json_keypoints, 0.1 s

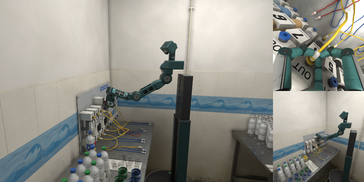R 632 -97 319, 6 -26 -96, 2 96 -26, 11, tips 0 -20 137, 10 6 136, -8 5 136. Base. Camera 465 1672 849, -6 -98 -20, -100 6 1
{"arm": {"points": [625.2, -64.9, 434.6, 631.7, -111.5, 323.1, 632.4, -81.7, 315.0], "thumb": [0.0, -19.5, 137.1], "index": [10.4, 6.0, 135.6], "middle": [-8.5, 4.9, 136.4]}, "base": [0.0, 0.0, 0.000]}

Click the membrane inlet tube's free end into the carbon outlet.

{"arm": {"points": [643.7, -65.3, 436.5, 650.5, -107.8, 324.0, 651.1, -88.5, 318.6], "thumb": [0.0, 2.1, 123.0], "index": [-8.8, -4.8, 117.4], "middle": [8.5, -5.0, 117.2]}, "base": [0.2, 0.0, 0.000]}
